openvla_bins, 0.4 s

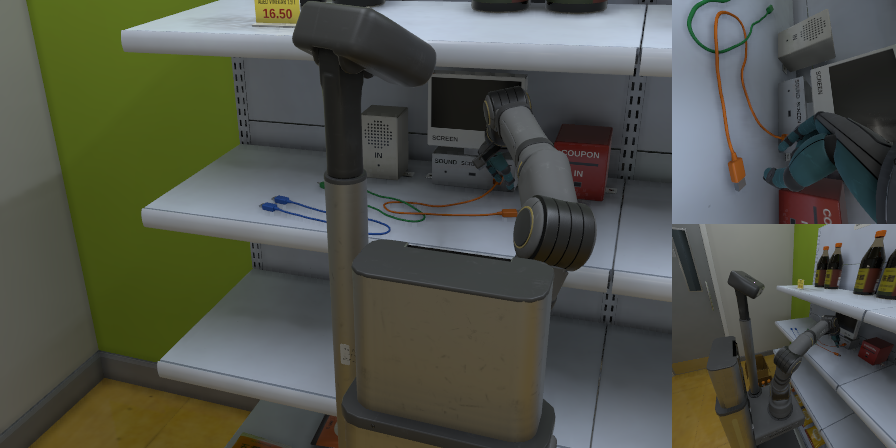R 311 -80 1405, 43 75 51, -34 -39 86, 17, tips 12 19 104, 13 60 106, 5 37 62. Base. Camera 593, -4 -91 -42

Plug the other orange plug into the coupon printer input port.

133 137 119 128 165 164 53 128 128 128 128 128 128 128 128 128 128 128 128
